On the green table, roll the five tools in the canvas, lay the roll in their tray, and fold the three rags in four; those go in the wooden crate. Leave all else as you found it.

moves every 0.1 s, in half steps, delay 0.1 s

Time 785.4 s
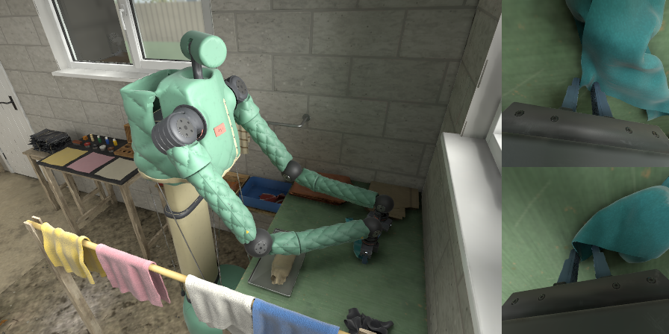C532 R618798501502600504545496589021e491735476 L641798539496600503425495565019e539738611

R496500498500500500497 L496498498501500498497
hold
R496500498500500500497 L496498498500500500497
hold
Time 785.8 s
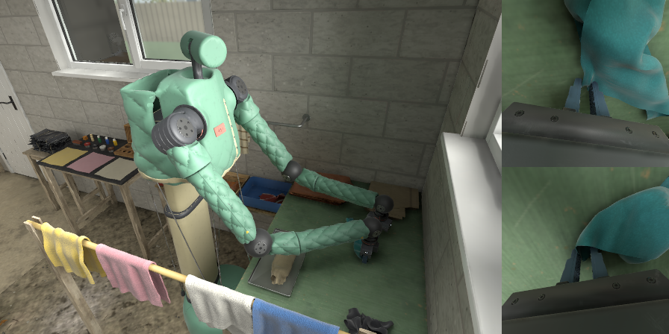C532 R617798501502600504545495589016e491735476 L641798539497600503425495565013e539738611

R497500497500500500497 L498498499500500500497
hold
R496500498500500500497 L498498499498500499497
R496500498
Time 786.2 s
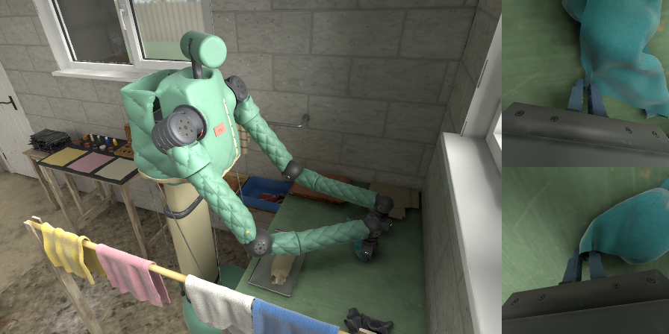C532 R617798501502600504545495589012e491735476 L641798539496600503425496565004e539738611

R496500498500500500497 L498500499500500500497
hold
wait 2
R497500497498500499497
R497500497498500499506 L498500499501500498506
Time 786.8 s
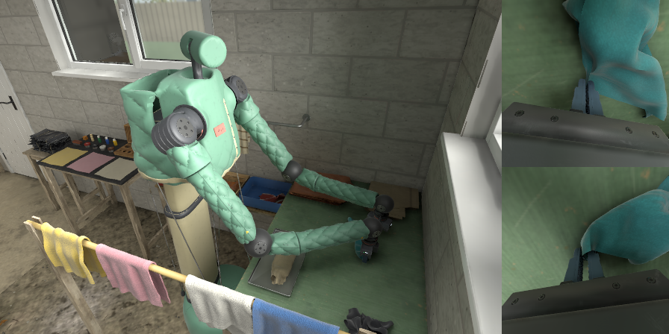C532 R617798501502600504545495589010e491735476 L641798539496600503425495565002e539737611

R496500498500500500506
hold
R496500498500500500506
hold
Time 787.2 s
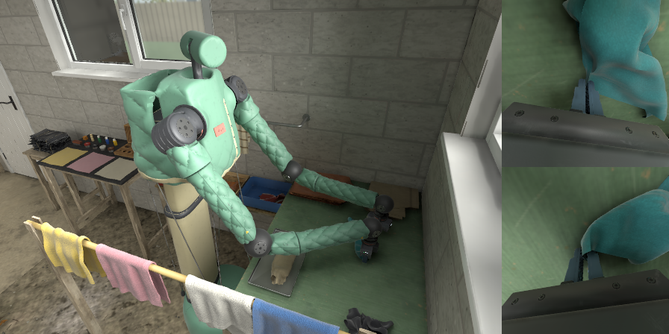C532 R617798501502600504545495589010e491735476 L641798539497600503425495565003e539737611

hold
R499490497497510501500 L497488501498498499500
R502478494497520501500 L497478501497496497500e500500489
R502468494498524499500 L497470501498496495500
R501466494498524499500 L496466498498496495500
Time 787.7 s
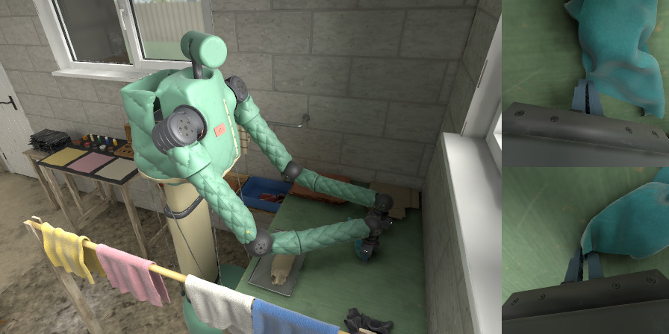C532 R618796501502600503553497585010e492735476 L641796539498600502423497564003e538738611

R498468495498524499500 L496464500
R498466495498524499500 L495466502497496497500
R498468495498524499500 L495468502497496497500
R498466495498526499500 L495468502497496497500
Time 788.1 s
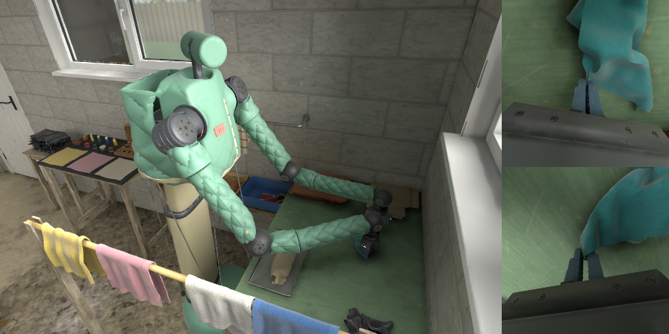C532 R618789500503600501568497573010e491736477 L641789540501600500421501562003e536740613

R497466497498524499500 L496466500499496497500
R496466494498524499500 L495466502498496495500
R496464494497526497500 L493464501498496495500
R495464496499530493500 L491464505496494494500
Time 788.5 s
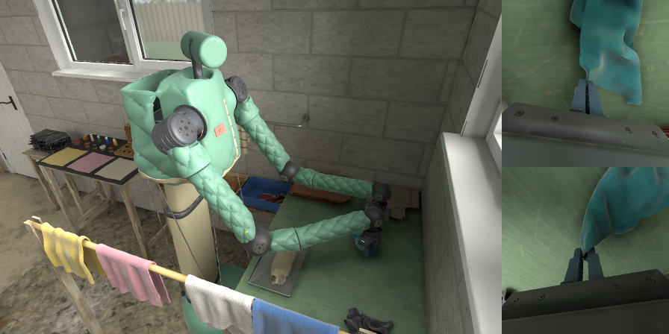C532 R618783499504600499579498561010e491736478 L640783540504600499420504560003e535740614

R492464499501530492500e496508520 L489462504497494492500
R490464498501530492500e495508522 L487462505497494492500
R488462497499530491500 L485462504497494492500
R486460496499530491500 L486460507496492494500
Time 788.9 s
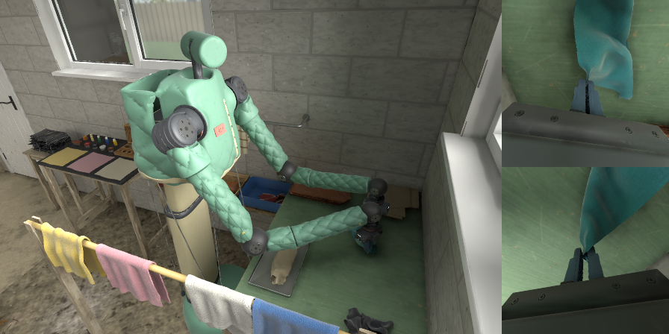C532 R617776499509600498590493543010e488739481 L638776541509600496418509556003e533742617

R485464496501530492500 L483462508496494494500
R485462496501530492500 L483462510497494492500
R484462497501530492500 L481462509497494492500e487508501
R483462499499530491500 L481460509497494492500
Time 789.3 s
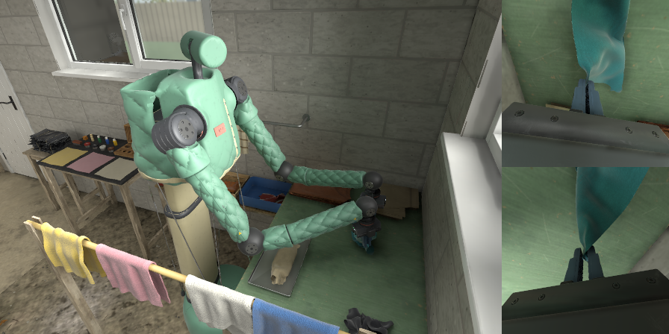C532 R614768498515599495597486519010e483743485 L635767544515599494416516551003e528744621

R481460498499530491500 L479460508496494494500
R479460498499528491500 L478460510496494494500
R478460499501524492500 L478460510497494492500
R480458502502520490500e491506520 L478460510495494491500
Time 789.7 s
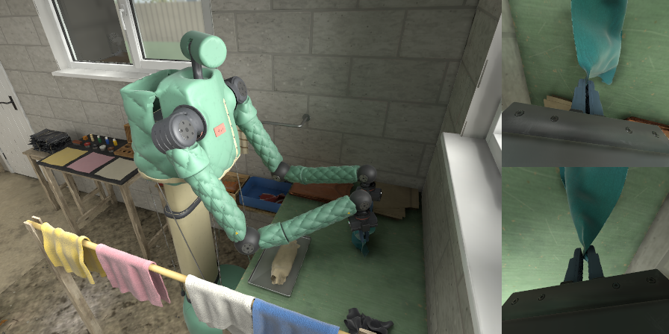C532 R610760498520598492598480500010e479745489 L631759546520598492414522547003e524746623

R476458500500516489500e488508519 L476458511495494491500
R471460501500514489500 L473456512495496491500
R470458500500516489500 L470456513497496492500
R468458504500516489500 L470458513495496491500
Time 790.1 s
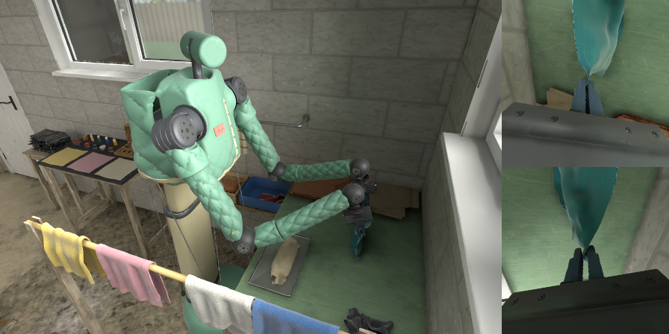C532 R605752498527596490595472488010e474748492 L626751549526596489414528543003e520748627

R468458504500516489500 L471458512495494491500
R469458506502516490500 L470460513495494491500e481508503
R470462504502516490500 L468462513497496492500
R470464504500514489500 L469464511497496492500
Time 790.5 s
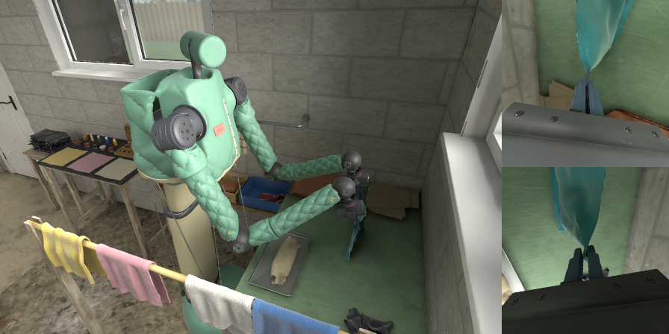C532 R599743500533594487591465477010e469750495 L620743552532594487415535539003e515750629

R469466506499510491500 L472464510497496492500
R469466506501506494500 L472466510496498494500
R471466507501506494500 L471466512496498494500
R471470507499504493500 L471468512
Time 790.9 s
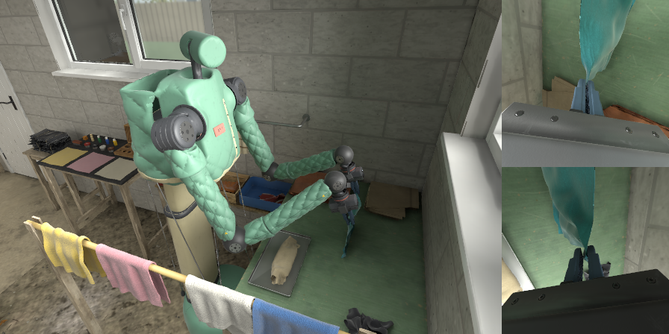C532 R594738501537592486588461472010e466752497 L615737554537592485416540537003e512751631

R470472509499504493500e488504512 L471470512498498495500
R471472507501504494500 L472472510498498495500
R471470507501506494500 L471472512496498494500e484506502
R469472506500504496500 L472472510498498495500
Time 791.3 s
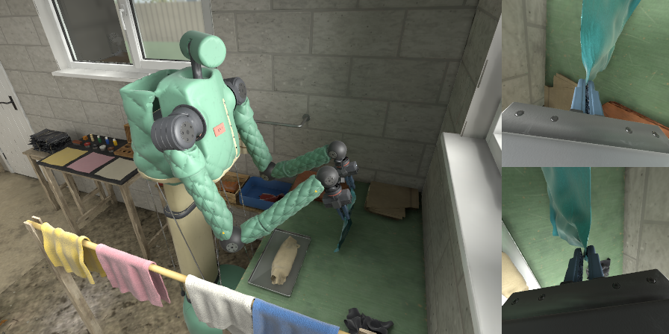C532 R588732503541590484585456470010e463753499 L610732556540590484417543535003e509752634

R468476508500504496500 L470474509498498495500
R473478508501504494500 L473476508498498495500
R482484505 L482486505
L493492501
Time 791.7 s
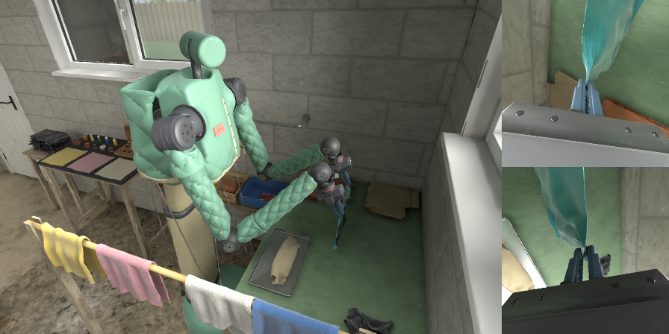C532 R583727505543588483582453467010e459754500 L605727558544588483418547533003e505753635

hold
hold
hold
hold
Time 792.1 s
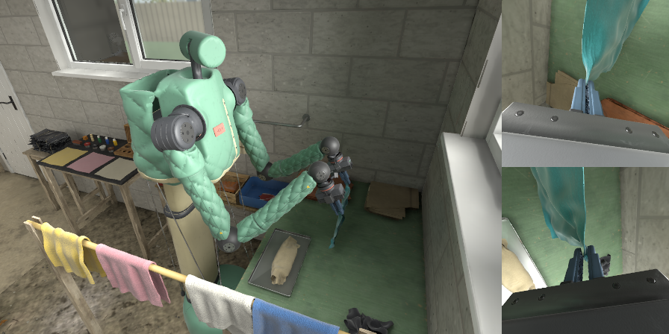C532 R583727505543588483582453467010e459754500 L605727559543588483418547533003e505753635

L494496499
hold
hold
R496498498
